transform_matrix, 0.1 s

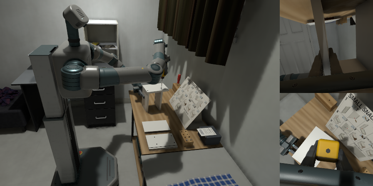R 677 219 365, 30 23 -93, 62 -78 0, 42. L 541 240 121, 16 -99 0, 99 16 0, 16. Base. Camera 263 -1051 909, 15 86 -50, 99 -15 4
right matrix: 0.725 0.621 0.298 0.677 0.575 -0.784 0.234 0.219 0.379 0.001 -0.925 0.365; gripper: 0.042
left matrix: 0.003 0.987 0.162 0.541 -0.004 0.162 -0.987 0.240 -1.000 0.002 0.005 0.121; gripper: 0.016
base: 0.000 0.000 0.000

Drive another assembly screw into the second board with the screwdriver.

right matrix: 0.741 0.599 0.303 0.678 0.556 -0.800 0.225 0.218 0.377 0.002 -0.926 0.355; gripper: 0.032
left matrix: 0.015 0.986 0.168 0.541 -0.003 0.168 -0.986 0.239 -1.000 0.014 0.006 0.122; gripper: 0.001
